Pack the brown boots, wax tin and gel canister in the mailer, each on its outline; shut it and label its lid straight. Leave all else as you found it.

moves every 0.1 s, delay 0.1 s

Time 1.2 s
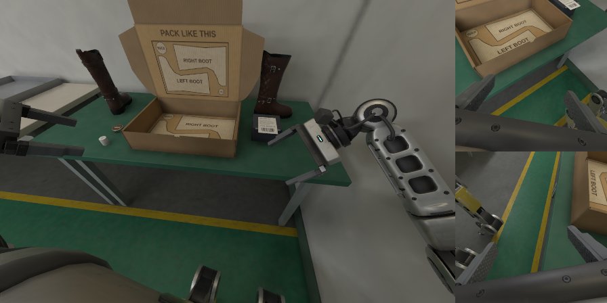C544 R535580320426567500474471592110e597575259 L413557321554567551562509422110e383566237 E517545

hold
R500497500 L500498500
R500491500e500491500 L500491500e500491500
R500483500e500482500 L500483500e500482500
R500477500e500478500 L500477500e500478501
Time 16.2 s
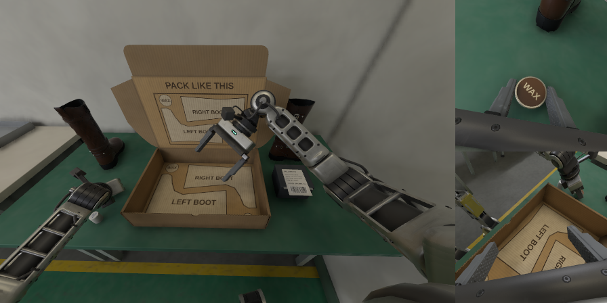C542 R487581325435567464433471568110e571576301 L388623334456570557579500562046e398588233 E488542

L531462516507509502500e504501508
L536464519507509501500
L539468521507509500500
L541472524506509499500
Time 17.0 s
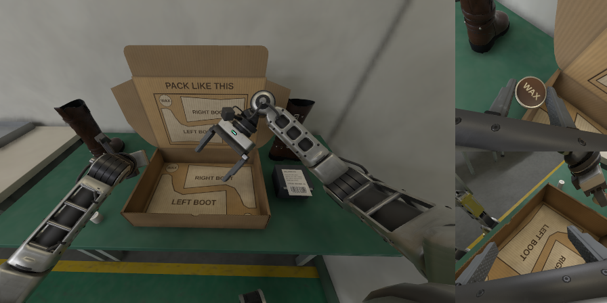C542 R487581325435567464433471568110e571576301 L421598353473559576592492539046e409589252 E488542

L535516528492506501500
L528525524490504501500
L517525515491502501500
L508519507493501502500
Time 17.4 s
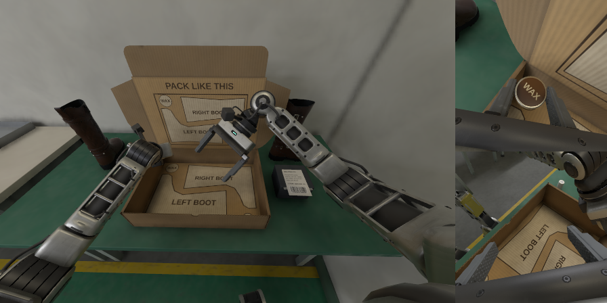C542 R487581325435567464433471568110e571576301 L436606365477567570594498533046e419587264 E488542

L502511502496501501500
hold
hold
hold
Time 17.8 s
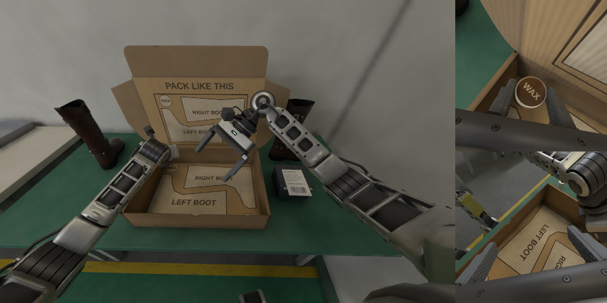C542 R487581325435567464433471568110e571576301 L437610366477570567595500532046e420586265 E488542

L499511499
L498522500
L499528503500499500500
L500529506
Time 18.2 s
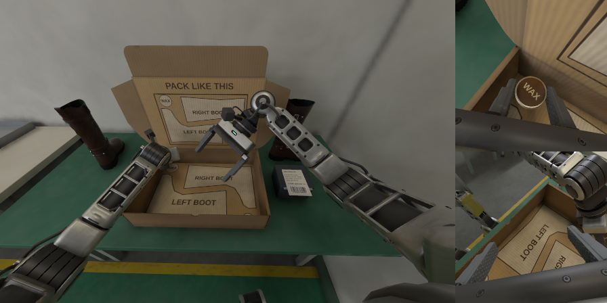C542 R487581325435567464433471568110e571576301 L436616366477571567595500532046e421588264 E488542

L501524506
L500517504
L500514502
L500512501
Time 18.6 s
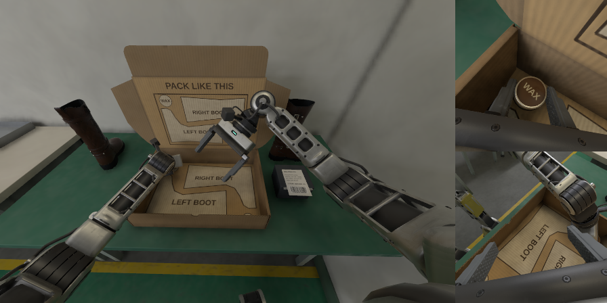C542 R487581325435567464433471568110e571576301 L436625368476571567594500533046e423588264 E488542

L500507501
hold
hold
hold
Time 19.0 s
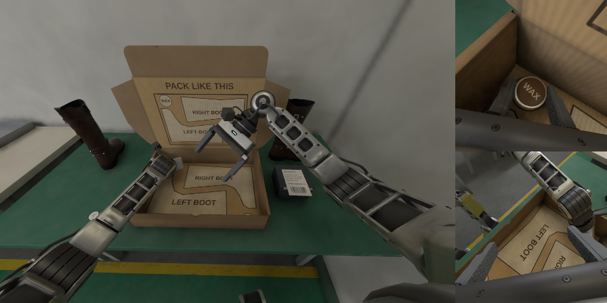C542 R487581325435567464433471568110e571576301 L436629369477571567595500533046e424589264 E488542

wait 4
L500499501500500500510
hold
L500500500
hold
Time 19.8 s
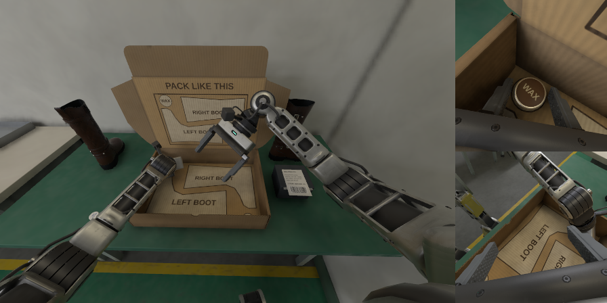C542 R487581325435567464433471568110e571576301 L436628369477570567595500533056e424588264 E488542

R502499501500502500500 L500494500
R505496502499506501500 L500483500
R509492504498511502500 L500469499500501500500e495497502
R515489507497516502500 L499457497500502500500
